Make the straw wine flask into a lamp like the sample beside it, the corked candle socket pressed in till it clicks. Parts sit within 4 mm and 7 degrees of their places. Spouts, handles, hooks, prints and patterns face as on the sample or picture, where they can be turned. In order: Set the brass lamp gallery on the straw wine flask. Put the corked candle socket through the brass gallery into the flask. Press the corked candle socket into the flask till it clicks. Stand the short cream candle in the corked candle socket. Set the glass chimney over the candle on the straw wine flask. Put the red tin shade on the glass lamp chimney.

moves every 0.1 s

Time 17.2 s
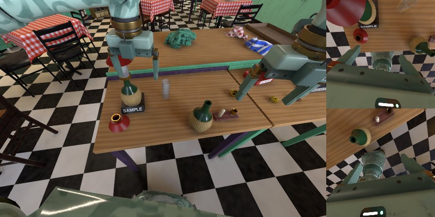C553 R566558302500600500599500486110e621501254 L480560330501600500599499488110e411515306

R500500499500500500472 L500500499500500500460
R503503504 L495503498501501500460
R507507511501500500500 L487508496502503499460
R512514521503501499500 L477515494504507498487
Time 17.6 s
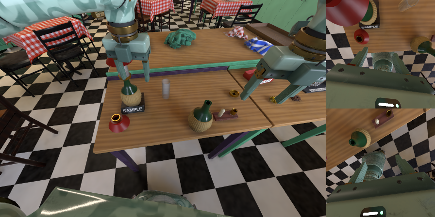C553 R568560304500600501599501486082e621502255 L477562329501600502599499486070e408516305

R517520530505502499500 L469522492506511497500
R522525537506503499500 L465524491507514496500
R524527540507503498500 L466524491508516496500
R525528542508503498500 L469523491509516496500
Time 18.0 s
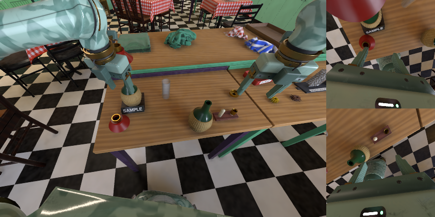C553 R576569318502600508599500483082e621507259 L464571326508599511594496467068e392528297

R525528542509503498500 L470523492509516496500
R525527542510503498500 L472524493508516496500
R525527543510504498500 L473525494508516495500
R525527543510504498500 L475528494508517495500
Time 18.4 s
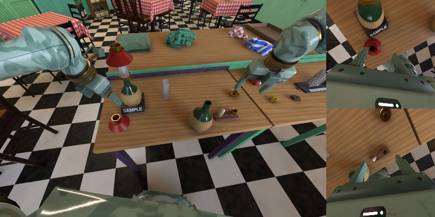C553 R588583338505598521597500477082e621514264 L451583323520596522583496444068e377538283

R526527543510503498500 L476532493509517496500
R525527543509503498500 L480537494508515496500
R525528542509503498500 L485541496508514496500
R524530541508503498500 L491537499506511497500
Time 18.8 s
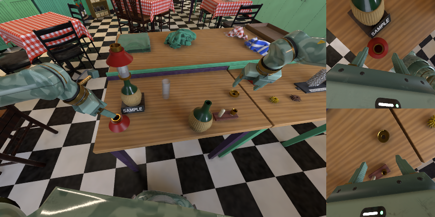C553 R598594355509594532596500473082e618523271 L444599321530591527569499427068e368543267

R524532540508503498500 L497528500503506499500
R521533536507503498500 L501516501501502499500
R518534531506502499500
R512530522505501499500 L500501500500500500500
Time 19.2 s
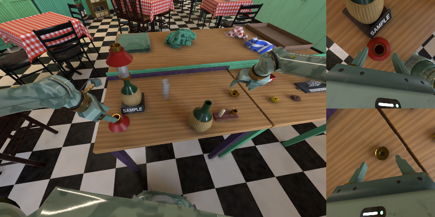C553 R607608369512592538595500470082e612534279 L444605322532590528566500425068e367545265

R506524513
R502514506
R500506502 L500499499
hold
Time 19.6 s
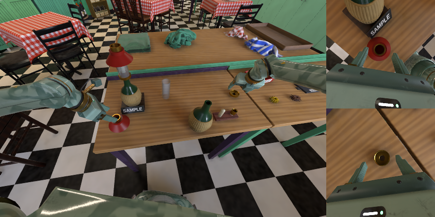C553 R608614372513591540595500470082e609539282 L444605322532591528566500425068e367545265

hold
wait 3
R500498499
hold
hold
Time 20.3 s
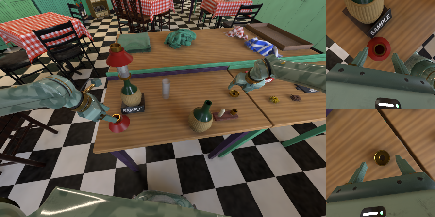C553 R608614371513591540595500470082e609539282 L444605322532591528566500425068e367545265

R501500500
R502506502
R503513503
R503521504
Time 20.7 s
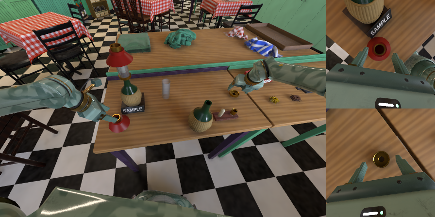C553 R609617372513591540595500470082e608541283 L444605322532591528566500425068e367545265

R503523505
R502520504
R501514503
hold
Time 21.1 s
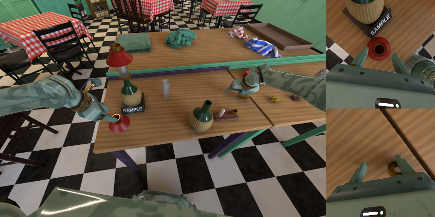C553 R610624374513591540595500470082e604547285 L444605322532591528566500425068e367545265

R500503500
hold
hold
R499499498
R498497497
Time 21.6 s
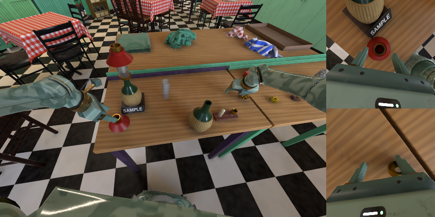C553 R610624374513591540595499470082e604547285 L444605322532591528566500425068e367545265

R498495496
R498493494
R498493493
R498493494
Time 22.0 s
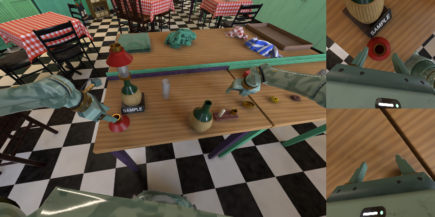C553 R609622372513591540595500470082e607545283 L444605322532591528566500425068e367545265

R498491494
R498490493500501500500
R500488490500506500500e507485495
R504488487500511500500
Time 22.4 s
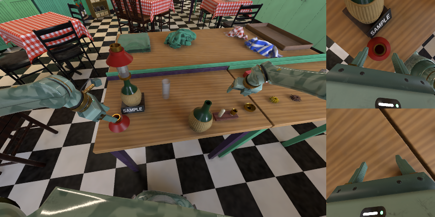C553 R608619370513591540595500469082e610540281 L444605322532591528566500425068e367545265

R506490488500515500500
R506494489500517500500
R506496490499519500500
R506497491499519500500
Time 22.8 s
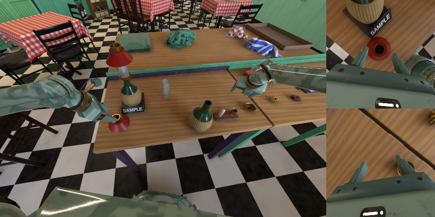C553 R611616364523591536584500446082e611536280 L444604322532591528566500425068e367545265

R505497491500519500500
R506497490500519500500
R507496488500516500500
R506496488500513500500
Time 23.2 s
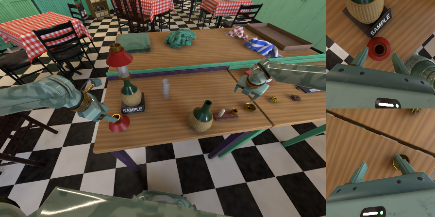C553 R613614360531591529567500426082e611535280 L444605322532591528566500425068e367545265

R504497492
hold
R501499499
hold
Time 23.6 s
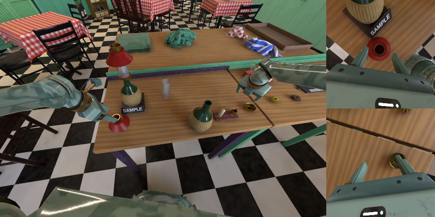C553 R614614358533591527562500422082e611534280 L444605322532591528566500425068e367545265

R501500498500501500500
R503502492
R506504485
R510508477
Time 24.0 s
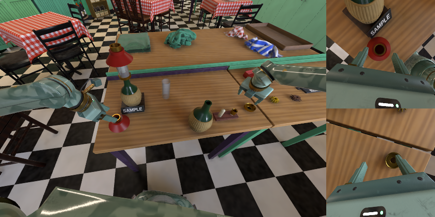C553 R616615355533591526562500421082e614533278 L444605322532591528566500425068e367545265

R512512473
R511516478
R509518487
R505517495
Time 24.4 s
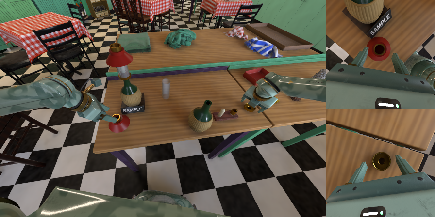C553 R620622347533591526562500421082e619535272 L444605322532591528566500425068e367545265

R503514500
R501508501
hold
hold
hold
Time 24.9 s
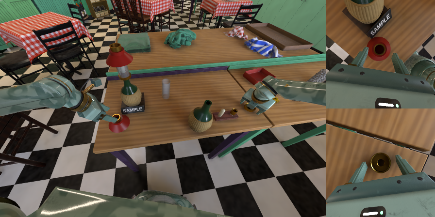C553 R621625347533591526562500421082e619538273 L444604322532591528566500425068e367545265

R500499500500500500466
hold
hold
hold
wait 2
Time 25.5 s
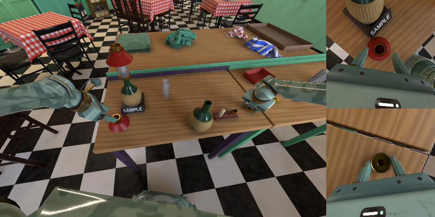C553 R621625347533591526562500421054e618538273 L444604322532591528566500425068e367545265

R499494499
R499485498
R495474496
R489463494e508484489
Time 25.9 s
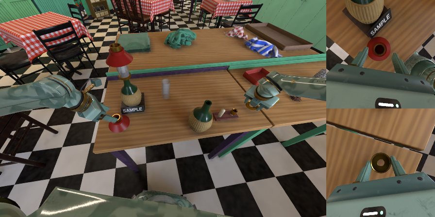C553 R619618346533591526562500421054e620534271 L444604322532591528566500425068e367545265

R480456491
R474455489
R469457488
R465459487
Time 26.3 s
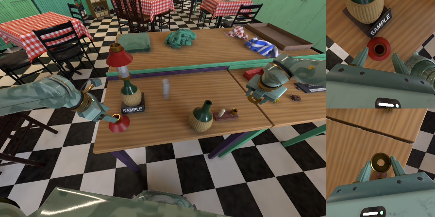C553 R608600342533591527562501421054e622525268 L444604322532591528566500425068e367545265

R463461486499499500500
R461463486
R460465486
R458466486
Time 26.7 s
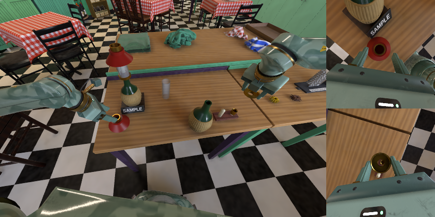C553 R594586337533591527563500422054e619516268 L444604322532591528566500425068e367545265

R457468486
R455470485
R454474485
R453478484
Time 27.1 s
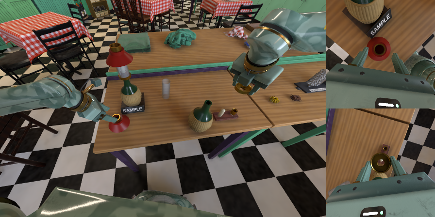C553 R573573331533591527562500422054e612507271 L444604322532591528566500425068e367545265

R451483484
R449489484500500500500
R451499485
R455510486
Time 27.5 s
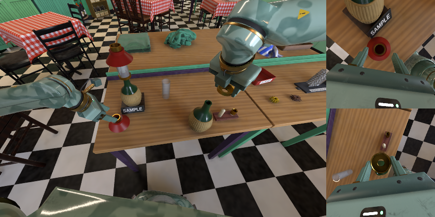C553 R553571324533591526562500422054e600502279 L444604322532591528566500425068e368545265

R466516489
R480517493
R492513497
hold
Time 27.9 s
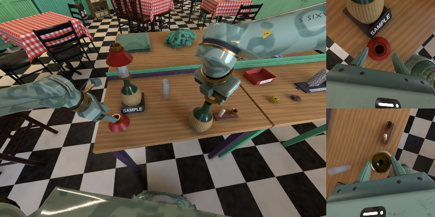C553 R545577322533591526562500422054e592505284 L444604322532591528566500425068e367545265

hold
hold
R498505500
R497511501
R498513501
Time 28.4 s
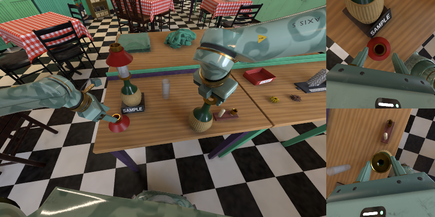C553 R545578322533591526562500422054e592506286 L444604322532591528566500425068e367545265

R499510501
R500508500
R500507499
R500504499
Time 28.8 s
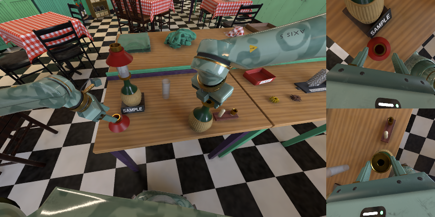C553 R544583323533591526562500422054e591509287 L444604322532591528566500425068e367545265

hold
hold
R500500500500500500516
hold
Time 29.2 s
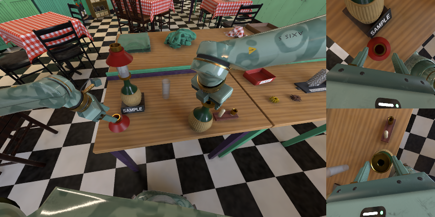C553 R544584323533591526562500422071e591509287 L444604322532591528566500425068e367545265

hold
hold
R499494498
R498484497
R500473497
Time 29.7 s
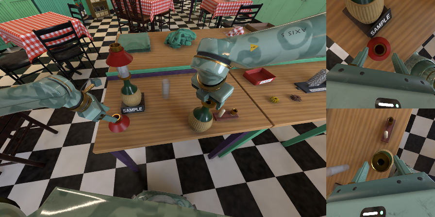C553 R544581322533591526562500422070e591507286 L444604322532591528566500425068e367545265

R507466497499499500500
R521470501499499501500
R537483506498499502500
R548500510498498503500
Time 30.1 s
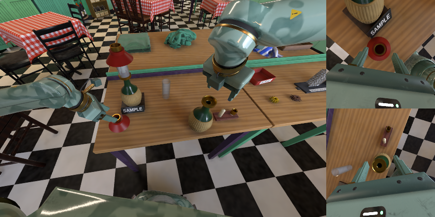C553 R552570323531592525564500423070e599502279 L444604322532591528566500425068e368545265

R550515513497497503500
R547526513497497503500
R543533513497497503500
R541537513497497504500
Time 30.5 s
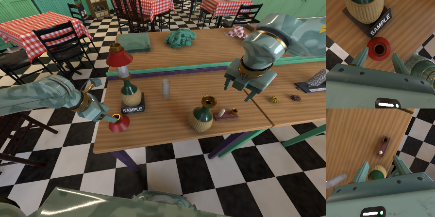C553 R572579328525594522567500426070e613510272 L444604322532591528566500425068e367545265

R539539512497497504500
R536541510497497503500
R530542509498498503500
R521538507498499502500
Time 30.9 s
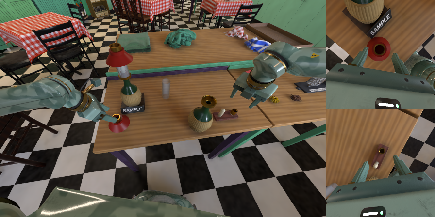C553 R587597333520596519570500428070e619521269 L444604322532591528566500425068e367545265

R511530505499499501500
R504518502
R501507500
hold
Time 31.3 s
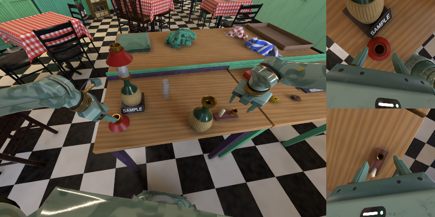C553 R590605334519597518571500429070e620526270 L444604322532591528566500425068e367545265

hold
R500507501500500500484
R500515502
R501523503
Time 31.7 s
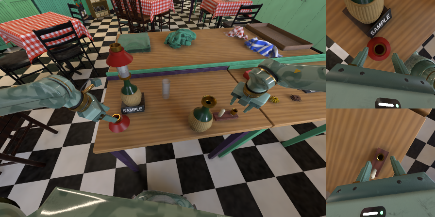C553 R590607335519597518571500429054e620528271 L444604322532591528566500425068e367545265

R502524503
R502521502
R501515501
hold
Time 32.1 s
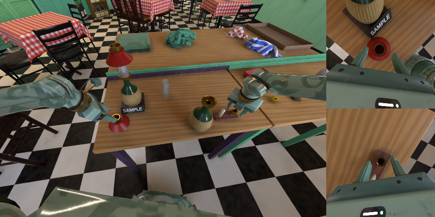C553 R591617336519597518571499429054e618532273 L444604322532591528566500425068e367545265

R500502500
hold
hold
R500499499500500500460
R500499499500500500460
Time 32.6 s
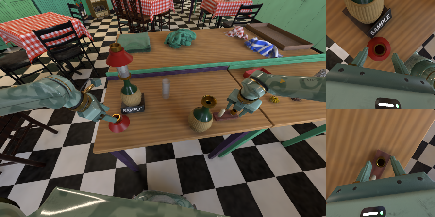C553 R591618336519597518571500429054e618533273 L444604322532591528566500425068e367545265

R500499499500500500460
R500499500500500500475
R500498500
R500491500
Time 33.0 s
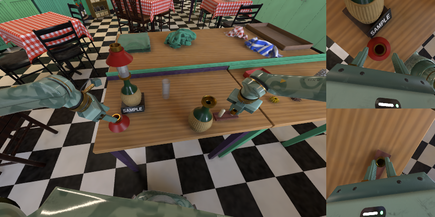C553 R591617336519597518571499429025e618533273 L444604322532591528566500425068e367545265

R499481499
R496468498500501500500
R492459496
R486452495500502500500
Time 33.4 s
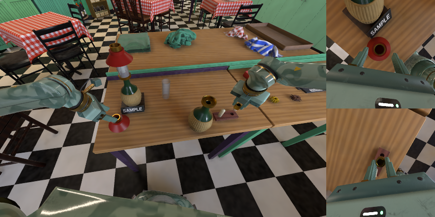C553 R589606335519597518570500429025e619527271 L444604322532591528566500425068e367545265

R481449494500502500500
R476449493500503500500
R473450492
R470452490499503500500
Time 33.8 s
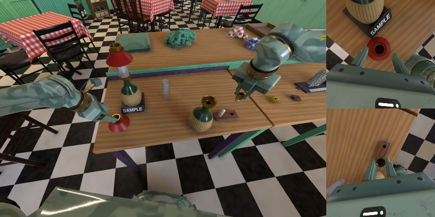C553 R579583332519597518567500426025e617516270 L444604322532591528566500425068e367545265

R467454489499503500500
R463458489
R458462488500502500500
R454472486500503500500
